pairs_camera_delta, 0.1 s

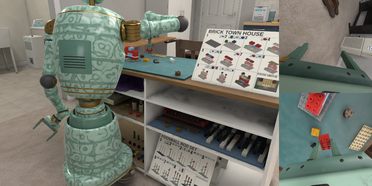R 75 -329 1592, 2 94 35, 10 -35 93, 30. L -673 278 1491, -71 71 -3, -70 -70 -15, 110. Base. Camera 1148, -1 -93 -36

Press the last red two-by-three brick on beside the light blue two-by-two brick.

R: position x=-23 y=-11 z=-3 rotation rx=+0.1 ry=+9.3 rz=+3.6 grip=-30 | base forward=+0 left=+0 turn_left=+0.0
